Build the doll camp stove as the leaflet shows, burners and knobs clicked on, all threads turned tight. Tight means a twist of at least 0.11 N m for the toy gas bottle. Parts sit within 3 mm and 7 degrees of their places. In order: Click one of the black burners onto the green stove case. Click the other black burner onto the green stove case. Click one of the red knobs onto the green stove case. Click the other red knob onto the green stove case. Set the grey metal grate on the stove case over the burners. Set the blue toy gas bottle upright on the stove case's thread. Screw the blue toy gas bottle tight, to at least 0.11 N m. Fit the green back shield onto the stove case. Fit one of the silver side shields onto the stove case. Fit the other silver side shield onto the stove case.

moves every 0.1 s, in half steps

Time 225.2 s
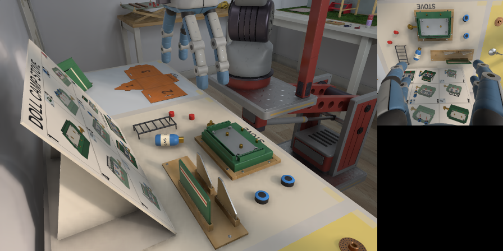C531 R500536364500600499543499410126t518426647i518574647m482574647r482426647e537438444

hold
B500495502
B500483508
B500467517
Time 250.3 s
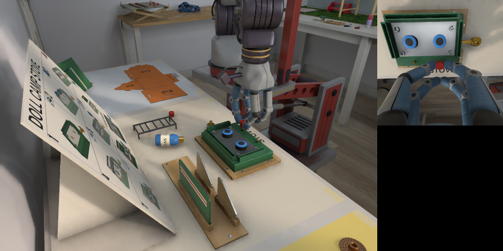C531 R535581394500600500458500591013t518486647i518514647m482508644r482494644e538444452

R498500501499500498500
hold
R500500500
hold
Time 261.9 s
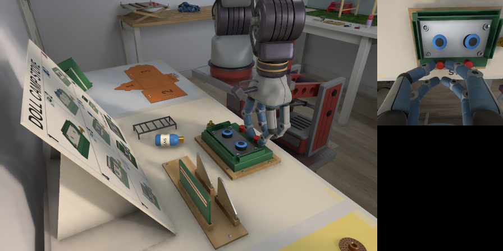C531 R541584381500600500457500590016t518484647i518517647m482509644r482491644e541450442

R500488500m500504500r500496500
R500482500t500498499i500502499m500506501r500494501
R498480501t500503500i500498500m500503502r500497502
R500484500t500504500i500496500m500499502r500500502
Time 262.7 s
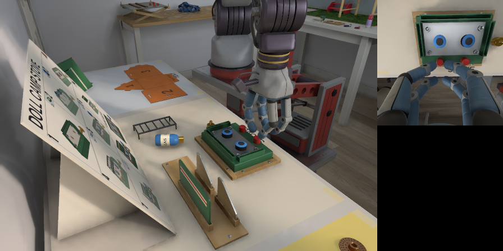C531 R541580381500600500457500590012t518487646i518515646m482511646r482489646e541448445

Rt500504500i500496500m500496500r500504500
Rt500504500i500496500m500495500r500505500
R500504500t500504500i500496500m500495500
R500508500t500504500i500496500r500504500
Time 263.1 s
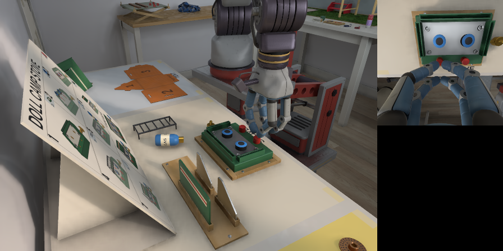C531 R541580381500600500457500590002t518492646i518510646m482507647r482493647e541448445

R500510500t500504500i500495500
R500510500i500495500
R500512500t500502499i500497499m500494498r500505498
R500516500t500505497i500492496m500489495r500511495
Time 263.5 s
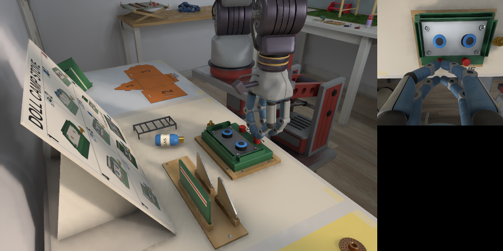C531 R541581381500600500457500590000t518494647i518508647m482506647r482493647e541449444

R500520500
R498522501
hold
hold
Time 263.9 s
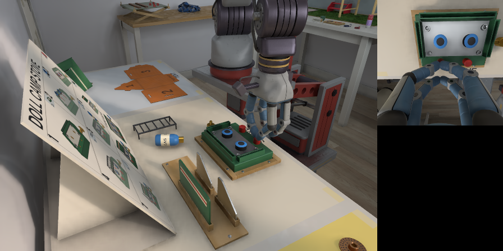C531 R542582380499600499457501590000t518494646i518506644m482505647r482494647e541449443

R499518503
hold
hold
R498512501
R498504501i500494499
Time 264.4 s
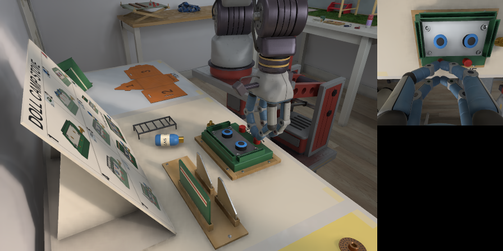C531 R541582380499600499457500590000t518494646i518506644m482505647r482494647e541449444

R498494501t500498500i500501501m500498498r500503498
R496484502t500482502i500517502m500516500r500485500
R471476513t500469501i500530502m500531500r500470500
R438478528t500471500i500530501m500532500r500468500
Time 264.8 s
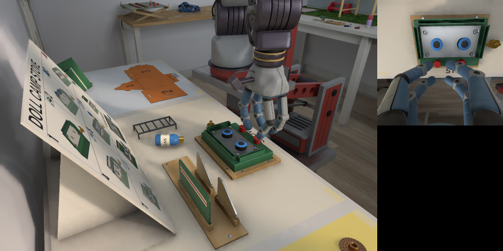C531 R537579382500600500457500590037t518472648i518525647m482524647r482477647e540448446

R406488540
R390498548i500510499
R380506551
R379508553
